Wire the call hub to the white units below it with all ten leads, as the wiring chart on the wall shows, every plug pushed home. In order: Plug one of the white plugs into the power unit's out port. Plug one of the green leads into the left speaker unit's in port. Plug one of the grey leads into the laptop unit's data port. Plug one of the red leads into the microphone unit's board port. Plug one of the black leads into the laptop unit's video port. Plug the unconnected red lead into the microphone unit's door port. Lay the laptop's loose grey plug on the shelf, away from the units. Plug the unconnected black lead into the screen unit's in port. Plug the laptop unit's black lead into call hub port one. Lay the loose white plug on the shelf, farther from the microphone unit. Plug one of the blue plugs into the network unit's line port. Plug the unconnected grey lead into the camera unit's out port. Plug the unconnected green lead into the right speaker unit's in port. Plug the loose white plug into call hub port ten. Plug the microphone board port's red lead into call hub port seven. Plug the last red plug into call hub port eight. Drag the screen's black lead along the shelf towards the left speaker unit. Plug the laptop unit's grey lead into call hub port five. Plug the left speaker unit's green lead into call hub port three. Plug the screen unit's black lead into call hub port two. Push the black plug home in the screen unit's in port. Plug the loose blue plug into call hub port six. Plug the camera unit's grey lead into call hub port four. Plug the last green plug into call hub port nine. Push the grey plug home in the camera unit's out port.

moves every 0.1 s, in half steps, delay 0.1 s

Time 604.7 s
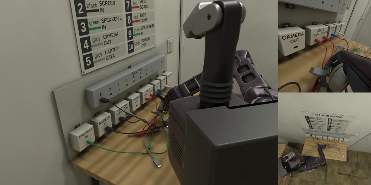C524 R516629478453587516530499595006t514526591i515551592m505538553r491536547l481535542e591560438

R468478522502542499500e412470496
R472478516502532499500e432476492
R480484509500522500500e452482492
R490492502500510500500
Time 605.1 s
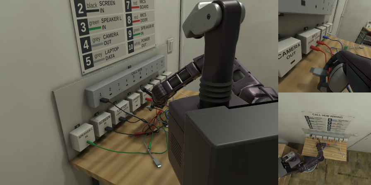C524 R510625483459587529554498584006t514526591i515551592m505538553r491536547l481535542e572553438

R496496500
hold
hold
hold
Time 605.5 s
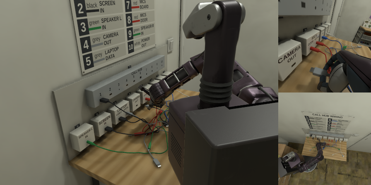C524 R510624483460587530556498583006t514526591i515551592m505538553r491536547l481535542e569552437

hold
hold
R500498496
hold
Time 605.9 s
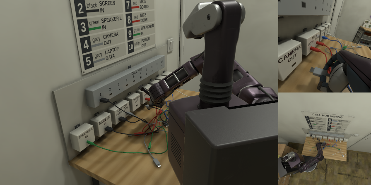C524 R509624483460587530556498583006t514526591i515551592m505538553r491536547l481535542e569552437

R498498496
hold
hold
R488504503500506500500e491518504
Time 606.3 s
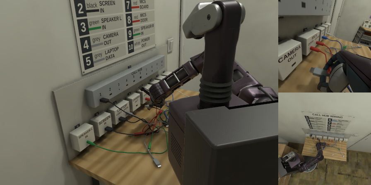C524 R509624483460587530556498583006t514526591i515551592m505538553r491536547l481535542e569552437

R477508509501512502500e479534508
R466514516501518502500e463542506
R461516521502520504500e452536501
R462512518501514502500
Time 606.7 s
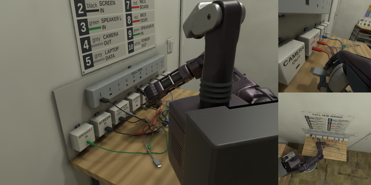C524 R505626486462586533564499577006t514526591i515551592m505538553r491536547l481535542e565557438

R471504514
R483498506
hold
R497498499501500502500
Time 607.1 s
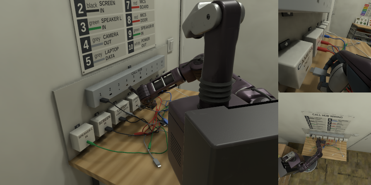C524 R500628489463586535567499574006t514526591i515551592m505538553r491536547l481535542e558561437

hold
hold
hold
R494498501
R488498503
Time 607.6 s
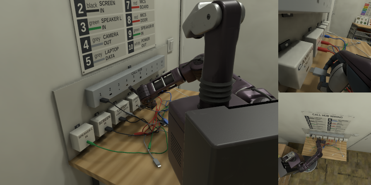C524 R500627489462586535567499574006t514526591i515551592m505538553r491536547l481535542e558561437

R485500505
R487500506
Rt504523486
R494498501
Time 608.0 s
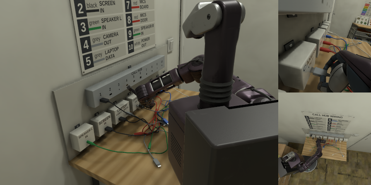C524 R498628490462586535567499574006t513526591i515551592m505538553r491536547l481535542e556563437

hold
hold
R488498503498498501500
R484498508497498504500
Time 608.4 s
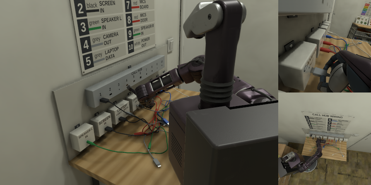C524 R498628490462586535567499574006t513526591i515551592m505538553r491536547l481535542e556563437

R477498509497500504500
R477498507497502504500e487518500
R480500505498502501500
hold
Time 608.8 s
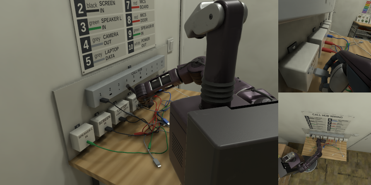C524 R496627491460586533567502574005t510527590i515551592m505538553r491536547l481535542e555564437

R487500502
hold
hold
R491500500t505512494i502486492
